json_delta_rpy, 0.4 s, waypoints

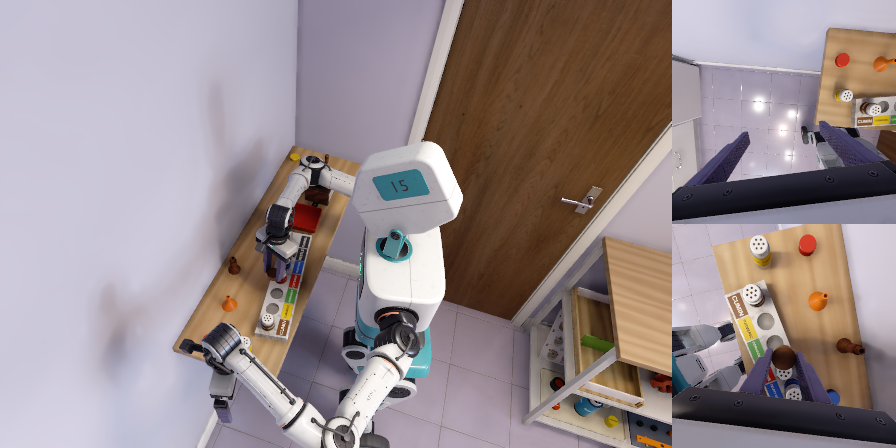R 416 -58 118, 7 9 -99, 82 -57 0, 42. L 441 370 235, 0 0 -100, 0 -100 0, 128. Base. Camera 258 752 1335, -2 -65 -76, -99 -7 9

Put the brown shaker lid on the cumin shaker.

{"right": {"position": {"x": -1.8, "y": 98.2, "z": -7.0}, "rotation": {"roll": 0.4, "pitch": -0.2, "yaw": 0.0}, "grip": 0.27}, "left": {"position": {"x": 0.0, "y": 0.1, "z": -0.2}, "rotation": {"roll": -0.1, "pitch": 0.0, "yaw": 0.0}}}
